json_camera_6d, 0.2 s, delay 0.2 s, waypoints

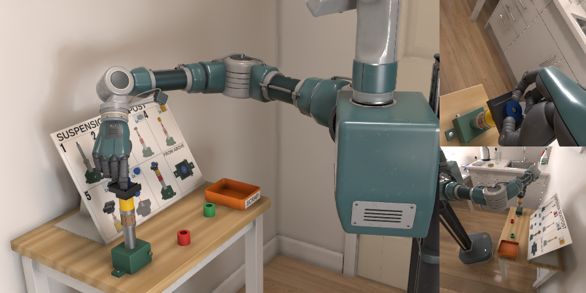R -210 84 1214, 1 93 37, 5 37 -93, 12, tips 18 27 107, 21 64 108, 6 45 63, -10 43 56, -22 42 51. Base. Camera 1469, -3 -93 -36
{"arm": {"position": [-0.210, 0.084, 1.214], "rotation": [0.999, -0.030, 0.045, 0.053, 0.370, -0.927], "gripper": 0.012, "thumb": [0.018, 0.027, 0.107], "index": [0.021, 0.064, 0.108], "middle": [0.006, 0.045, 0.063], "ring": [-0.010, 0.043, 0.056], "little": [-0.022, 0.042, 0.051]}, "base": [0.000, 0.000, 0.000]}

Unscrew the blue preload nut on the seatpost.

{"arm": {"position": [-0.209, 0.087, 1.213], "rotation": [0.594, -0.306, 0.744, 0.804, 0.202, -0.559], "gripper": 0.000, "thumb": [0.018, 0.047, 0.097], "index": [0.021, 0.044, 0.096], "middle": [0.006, 0.045, 0.063], "ring": [-0.010, 0.044, 0.055], "little": [-0.021, 0.041, 0.052]}, "base": [0.000, 0.000, 0.000]}
